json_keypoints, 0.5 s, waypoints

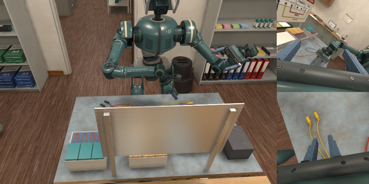R 434 75 101, 14 53 -83, 97 -23 1, 26. L 464 271 366, 29 -95 -9, -88 -30 37, 110. Base. Camera 1347 -248 913, -76 7 -64, 9 100 1
{"right": {"points": [417.8, 10.7, 201.6, 411.5, 80.1, 101.2, 456.5, 69.4, 101.7]}, "left": {"points": [429.5, 385.2, 376.7, 407.4, 251.2, 389.7, 521.6, 290.7, 341.8]}, "base": [0.0, 0.0, 0.000]}

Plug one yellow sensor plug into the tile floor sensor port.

{"right": {"points": [408.9, 87.1, 164.3, 387.7, 154.1, 64.3, 433.9, 153.5, 64.8]}, "left": {"points": [429.6, 385.2, 376.9, 407.5, 251.2, 389.9, 521.7, 290.7, 342.0]}, "base": [-0.1, 0.0, 0.000]}
